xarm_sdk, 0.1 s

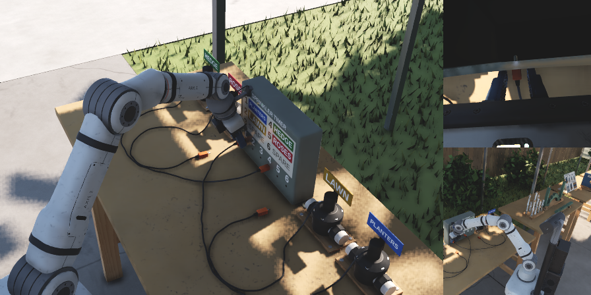R 735 89 905, 35 -10 -93, -28 -96 0, 30. Camera -188 -801 1905, 54 56 -63, 72 -69 0
arm.set_servo_cartesian([734.6, 88.5, 905.1, -179.7, -21.4, -16.3])
arm.set_gripper_position(230)

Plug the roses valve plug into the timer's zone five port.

arm.set_servo_cartesian([730.5, 89.9, 913.8, -179.7, -21.4, -16.8])
